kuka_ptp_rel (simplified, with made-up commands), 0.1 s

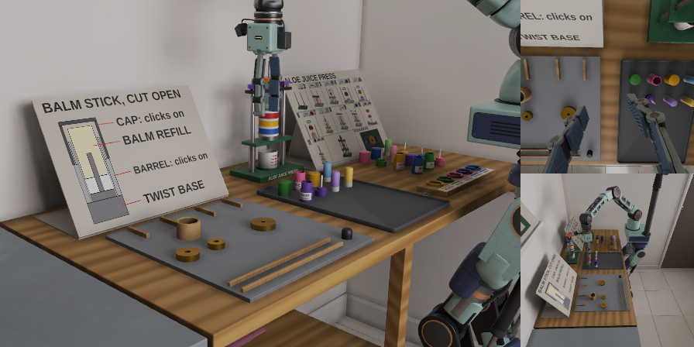R joints -29 46 25 70 -19 68 39, 470 419 242, 0 0 -100, 27 -96 0, 65. Torso joints 385. Base. Camera -426 1430 441, 65 -72 -26, -74 -67 1

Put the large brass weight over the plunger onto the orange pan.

PTP_REL {A1 -1.73, A2 1.12, A3 -0.24, A4 0.58, A5 -0.33, A6 -1.86, A7 1.55}
